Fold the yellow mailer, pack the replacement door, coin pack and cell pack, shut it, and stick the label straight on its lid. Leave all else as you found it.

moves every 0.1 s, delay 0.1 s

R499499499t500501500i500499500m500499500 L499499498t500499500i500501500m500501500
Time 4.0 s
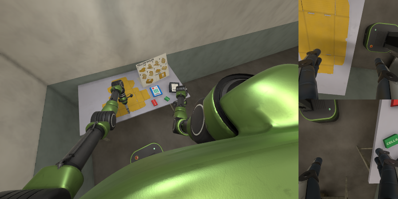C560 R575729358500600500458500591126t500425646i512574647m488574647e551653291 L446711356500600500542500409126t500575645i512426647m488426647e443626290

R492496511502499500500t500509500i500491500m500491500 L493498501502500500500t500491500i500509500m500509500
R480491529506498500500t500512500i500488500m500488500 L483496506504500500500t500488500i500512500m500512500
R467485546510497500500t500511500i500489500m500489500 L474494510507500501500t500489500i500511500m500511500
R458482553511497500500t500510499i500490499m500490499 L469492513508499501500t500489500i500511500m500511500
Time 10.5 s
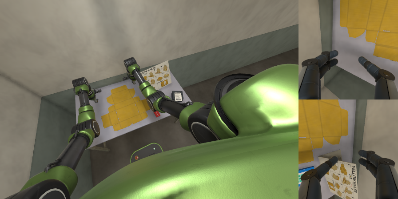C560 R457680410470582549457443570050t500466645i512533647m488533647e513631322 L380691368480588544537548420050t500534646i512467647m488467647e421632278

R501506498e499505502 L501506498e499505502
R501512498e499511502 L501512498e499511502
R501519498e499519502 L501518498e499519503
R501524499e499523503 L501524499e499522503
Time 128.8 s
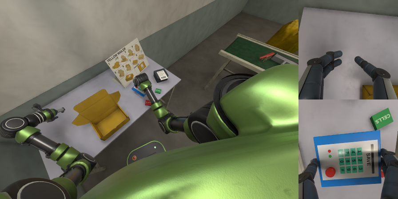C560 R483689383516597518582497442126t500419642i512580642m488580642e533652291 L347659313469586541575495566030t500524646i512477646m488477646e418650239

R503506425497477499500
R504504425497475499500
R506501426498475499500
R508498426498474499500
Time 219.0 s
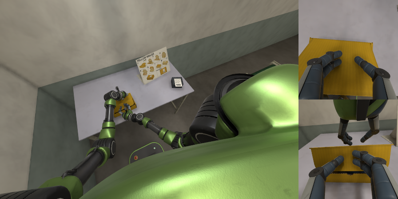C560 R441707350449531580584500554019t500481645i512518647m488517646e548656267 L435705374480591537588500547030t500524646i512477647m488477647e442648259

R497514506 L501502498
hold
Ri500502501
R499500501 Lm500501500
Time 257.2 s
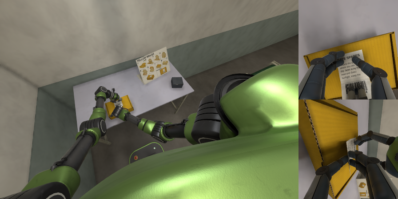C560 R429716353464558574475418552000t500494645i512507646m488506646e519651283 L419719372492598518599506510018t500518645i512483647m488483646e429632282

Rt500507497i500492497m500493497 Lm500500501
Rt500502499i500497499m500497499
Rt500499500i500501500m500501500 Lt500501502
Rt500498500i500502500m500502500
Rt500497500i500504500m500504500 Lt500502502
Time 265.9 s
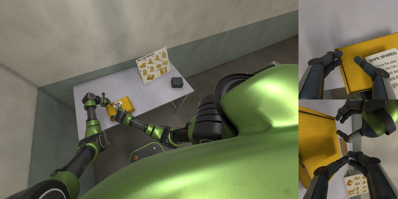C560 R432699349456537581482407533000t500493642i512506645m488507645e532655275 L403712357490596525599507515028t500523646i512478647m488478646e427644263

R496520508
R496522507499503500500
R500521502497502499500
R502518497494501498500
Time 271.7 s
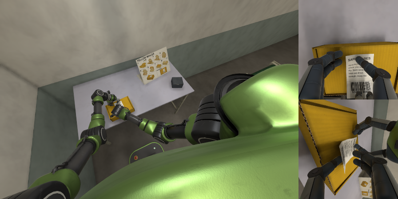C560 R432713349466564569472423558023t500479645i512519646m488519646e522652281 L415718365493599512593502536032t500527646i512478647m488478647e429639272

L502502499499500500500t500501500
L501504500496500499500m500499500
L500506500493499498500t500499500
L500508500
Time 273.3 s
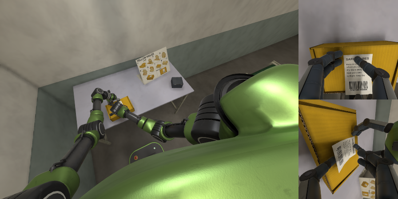C560 R431712351467568566470427561051t500463645i512531647m488531647e519651284 L415719366497600507593501536028t500523646i512478647m488478646e426635279

R499497502498500499500t500500501i500505500m500505500
R499498502498500499500m500504500
R498497502498500499500t500501500
hold
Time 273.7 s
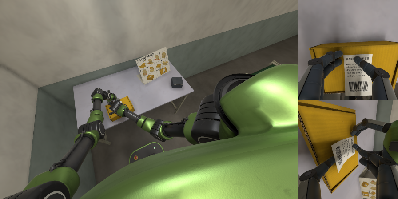C560 R430711352468570564469428562056t500462646i512535647m488535647e517650285 L415719366497600507593500536028t500523646i512478647m488478646e426635279

hold
hold
L498511496501500500500
R500500500t500499500i500501500m500501500 L498512496502500497500
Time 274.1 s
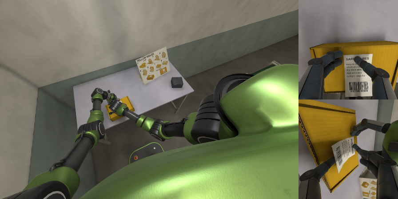C560 R430711352469570564469429563056t500462645i512536647m488536647e517650286 L415719366497600507593500536028t500523646i512478647m488478646e426635279

R500501499498500499500 Lt500501501
R501502498496500498500i500502500m500502500 Lm500499501
R501502498494500497500t500499500
R502502498493500497500 Lt500499500
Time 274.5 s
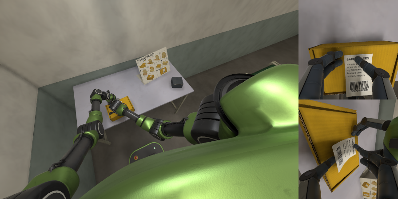C560 R430711352469572562468431565058t500462645i512537646m488537647e516650286 L414719366501600509593496536028t500524646i512479646m488480645e425635279

Li500498500
R501501499497500498500 L500511497m500497502
hold
Lt500498500i500498501m500496503
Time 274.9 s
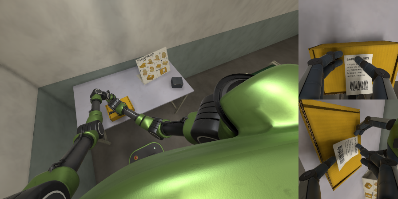C560 R431711351472576558466435568059t500461645i512538646m488538647e515649288 L414719366500600509593497536028t500524646i512478646m488480645e425634279

hold
R500500501
Lm500495503
hold
Lt500497500
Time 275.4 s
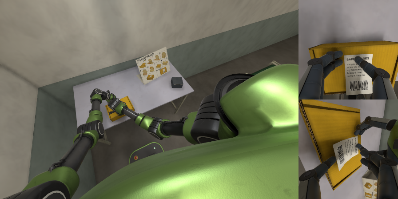C560 R431711351472576558466436568059t500461645i512538646m488538647e514649288 L414719366500600508593497536028t500524646i512478646m488479646e425634279

Lm500494504
hold
Li500498501
R500501500 Lt500497499m500493504
hold
Lm500492504
hold
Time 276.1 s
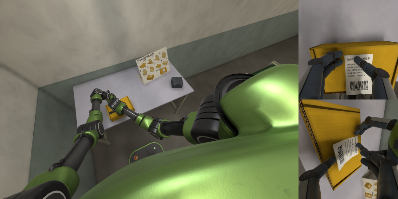C560 R431711351472576558466435568059t500461645i512538646m488538647e515649288 L414719366499600508593498536025t500522645i512479647m488480646e426634279

Lm500490504
hold
Lm500489504
R501500498 Lt500501500i500497501
R504499493501500501500 Lm500488504
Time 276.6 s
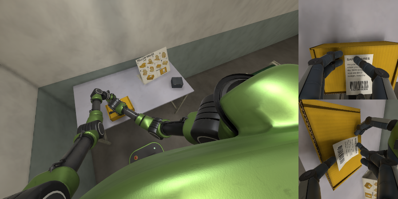C560 R431712351472576558466435568059t500461645i512538646m488538647e515649288 L414719366499600508593498536025t500521645i512479647m488480646e426634279

R507498488502500501500t500501500i500499500m500499500
R509497485503500502500 Lt500502501m500487505
R508498486 Li500496501
Lt500502501m500486505
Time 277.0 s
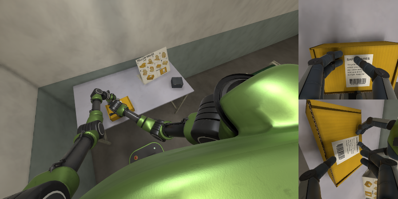C560 R433711347471575560467434567058t500462645i512537647m488537647e518650285 L414719366499600508593498536025t500522645i512479647m488480646e426634279

hold
Lt500503501m500486505
R500500500 Lm500485505
hold
R502499501 L500510497t500502501i500498501
R514494502t500504500i500497500m500497500 L502502495503500501500
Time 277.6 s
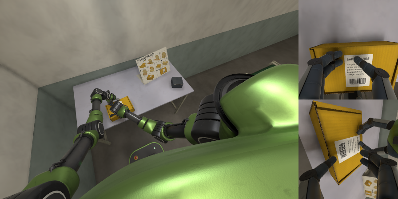C560 R434710346470574560467433566058t500462645i512537647m488537647e520651283 L414719366499600508593498536027t500522645i512478647m488480646e426634279

R528487504t500503500 L505494493504498504500t500499500i500502500m500494503
R540481507i500498500m500498500 L509492489506497507500t500495499i500504499m500501501
R544477509t500507499i500494499m500494499 L513493485508495510500t500489496i500509497m500508497
R543476517t500501500i500499500m500499500 L515494484510494512500t500484494i500513496m500516494
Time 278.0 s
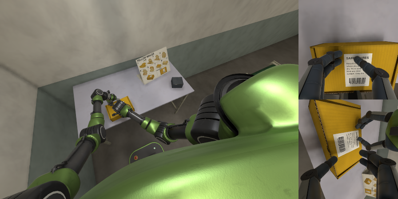C560 R441707346470575560467433567053t500465646i512535647m488535647e527653280 L416718364495599510593500538027t500522646i512478647m488476648e430639272

R541475524t500505500i500496500m500496500 L517496484510494514500t500485494i500512496m500515495
R538476531 L516498485510494514500t500504502i500497501m500498501
R535478533 L515500487509494513500t500500502i500501501m500501501
R525484525t500508498i500494499m500494499 L511504489506496509500t500509505i500495503m500494503
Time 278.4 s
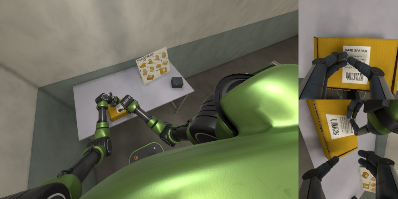C560 R454700353470574560467433567045t500469645i512531646m488531646e533655279 L420716360480596520589509544000t500507641i512490643m488491644e437648259

Rt500501500i500499500m500499500 L508507490t500500501i500501500m500501500
R505496504t500506499i500496500m500495500 L505510492t500505502i500498501m500497501
Rt500497501i500500501m500500501 L504511493i500499501m500498501
L505509489
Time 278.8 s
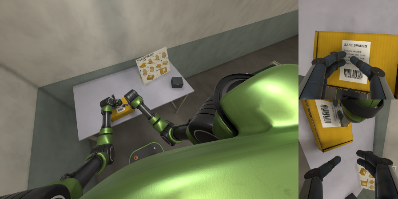C560 R460696359470574560467433567037t500474645i512528646m488528646e534654280 L423718357472593524587514548010t500513645i512486645m488487646e440651251

L508507484500500500500
L511507479
L512507477t500504502
L512507476t500505502
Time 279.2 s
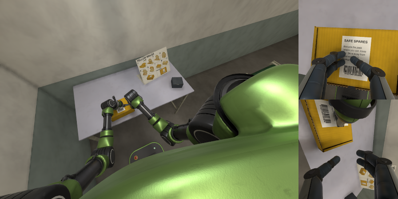C560 R460696360470574560467433567039t500471645i512528647m488528647e534655280 L425719353472593525587513548011t500513644i512485647m488486646e442653246

L511507477m500498501
L508507482t500506502
L505507488
Lt500506502
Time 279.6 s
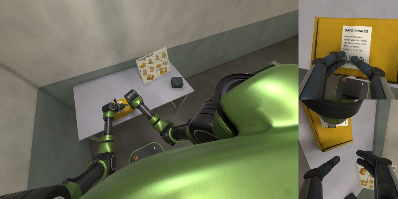C560 R460696360470574560467433567039t500471645i512528647m488528647e534654280 L428719348472593525587513548012t500514645i512485647m488485646e443654241

Lt500506502
Lt500507502
hold
Lt500508503
Lm500498501
R501499499 Lt500508503
hold
R501499499 Lt500509503
hold
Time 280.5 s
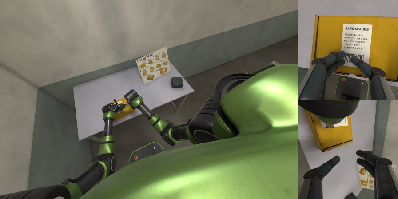C560 R460695360470574560467433567039t500471645i512528647m488528647e534655280 L428719348472593525586513548013t500515645i512485647m488485646e443654241

hold
R510498503503499501500 L499498506t500510503m500498501
R520498507505498502500 L497491518
R529498511507497503500 L493490534
R533498513507497504500 L491492547m500501500
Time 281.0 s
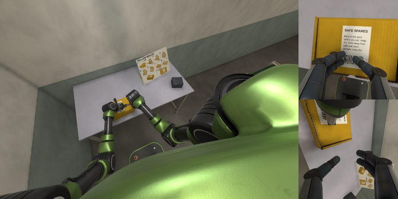C560 R464695361469572562467431564039t500471645i512528647m488528647e536655279 L428718350472593524587513548020t500521647i512485647m488484647e443654243

R533497513507497504500 L489495553t500496499
R531497512507498504500 L489498552t500493498
R522497507 L492505536t500493498
R513498503504499501500 L498511515
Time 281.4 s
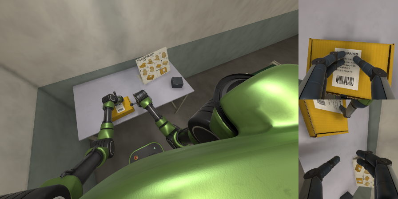C560 R473694365463566566468425558039t500471645i512528647m488528647e542656273 L424717366472593524587514548017t500519646i512485647m488485647e440648258

L505511493
R501500499501500500500 L511508479
R500500499 L515508470
L517508466
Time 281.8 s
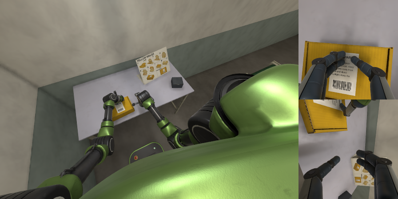C560 R476694366463564567468423556039t500471645i512528647m488528647e544656271 L425718367472593525587514548013t500515645i512485647m488485647e439647262

L518508465
L518508464t500503501m500499500
L518508464
L516506466t500504502
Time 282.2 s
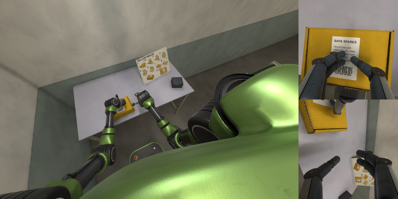C560 R476694366463564567469423556039t500471645i512528647m488528647e544656272 L431719357472593525587514548012t500514644i512485647m488486646e442651252

L505499481
L491491499t500505502
L476490518t500505502m500499501
L466491532
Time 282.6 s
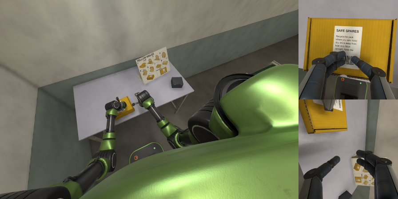C560 R475694367463564567469423556039t500471645i512528647m488528647e544656272 L430717354472593524587514548016t500518646i512485647m488485646e443653247

L461495538t500499499
L462499537t500498499m500501500
L473505525
L487511509
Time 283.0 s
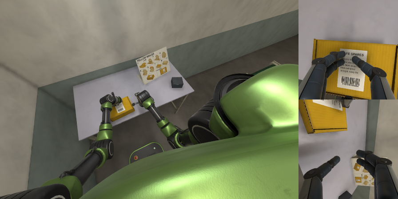C560 R476694366463564567469423556039t500471645i512528647m488528647e544656271 L419717365472593524587514548015t500517646i512485647m488485647e438647260

L502511490t500499500
L511508477
L517508468
L520507466
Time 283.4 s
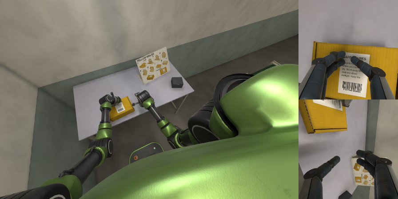C560 R476694366463564567469423556039t500471645i512528647m488528647e544656271 L420718362472593525587513548012t500514645i512485647m488486646e439649257

L524508468t500503501m500499500
L528507471
L528507470t500504502
L523504468t500505502m500499501
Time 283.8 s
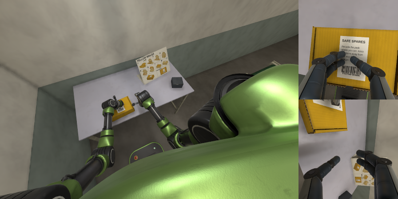C560 R476694366463564567469423556039t500471645i512528647m488528647e544656272 L428719354472593525587514548011t500513644i512485647m488485646e442653247

L508488469t500506502
L492471472t500506502
L472460472
L458460468t500499500m500501500
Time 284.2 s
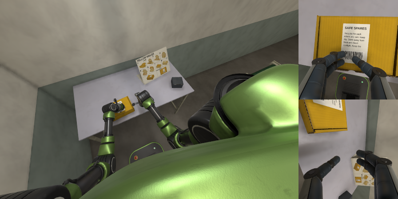C560 R476694366463564567469423556039t500471645i512528647m488528647e544656271 L427712345472593524587514548017t500519646i512485647m488484647e443655238

L449465463
L446468461t500497499
L445470461
L447472463
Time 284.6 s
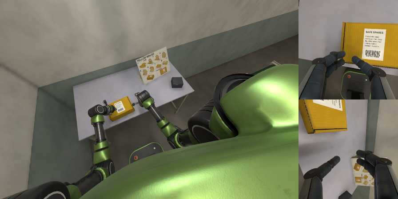C560 R476694366463564567469423556039t500471645i512528647m488528647e544656272 L413703334473593524587513548015t500517646i512485647m488485647e443655232

L462480473
L479488484
L493495494
hold
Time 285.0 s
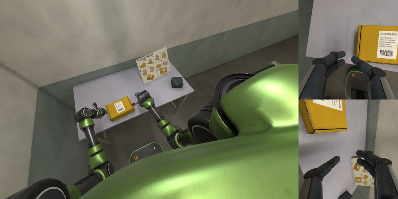C560 R476694366463564567469423556039t500471645i512528647m488528647e544656272 L401697326472593524587513548014t500516645i512485647m488485647e443656229

hold
hold
hold
hold
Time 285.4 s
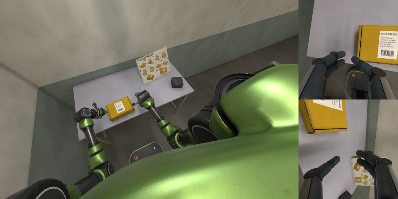C560 R476694366463564567469423556039t500471645i512528647m488528647e544656272 L401697326472593524587514548014t500516645i512485647m488485647e442656229

hold
hold
hold
hold
